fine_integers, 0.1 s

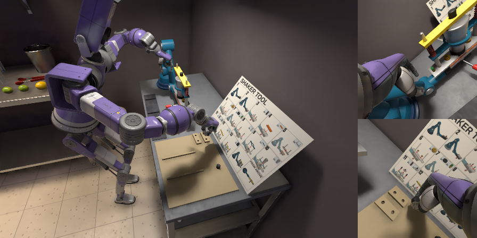R 645 -149 95, 1 0 -100, 87 49 1, 4, tips 16 33 124, 16 60 125, 7 44 64, -10 42 57. L 404 301 247, 0 0 -100, -100 -8 0, 22, tips 15 -21 124, 15 -72 126, 6 -43 74, -10 -40 66. Base. Camera 490 -841 796, 0 76 -65, 100 0 -1
64491,-14913,9517,15875,27071,72,444,1587,3281,12389,1551,6017,12499,652,4432,6408,-980,4178,5658,40432,30051,24690,-23070,21322,-25,2167,1536,-2090,12414,1493,-7212,12561,622,-4301,7402,-984,-4028,6598,0,0,0

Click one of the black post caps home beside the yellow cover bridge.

64191,-11514,13682,15879,27097,36,0,1796,5468,11532,1936,4025,11688,649,4476,6280,-977,4175,5652,40438,30058,24680,-23070,21324,-28,2211,1541,-2097,12415,1473,-7187,12559,610,-4387,7347,-989,-4080,6553,0,7,0
